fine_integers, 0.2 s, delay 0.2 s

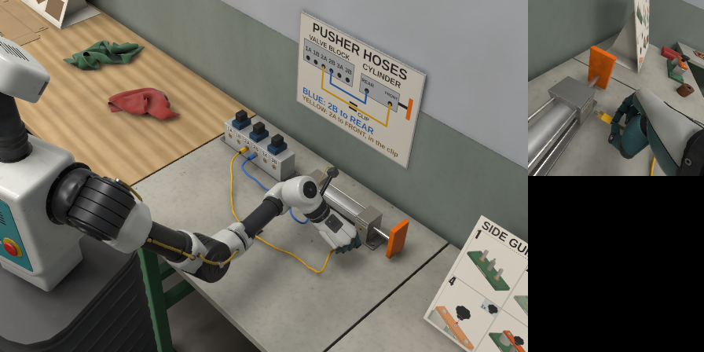R 529 -489 40, 30 -7 -95, -22 -97 0, 0, tips 17 36 107, 19 52 109, 7 46 62, -10 43 56, -22 42 51. Base. Camera -575 -873 1361, 63 37 -68, 50 -87 0
52881,-48904,3985,30478,-3457,4881,0,1701,3621,10659,1924,5154,10853,685,4564,6199,-1021,4294,5585,-2187,4170,5069,0,0,0

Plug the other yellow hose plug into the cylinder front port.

54291,-49306,4026,30634,-2998,4731,0,1898,4985,9841,2205,3759,9841,687,4563,6210,-1074,4360,5524,-2145,4166,5078,18,10,-5
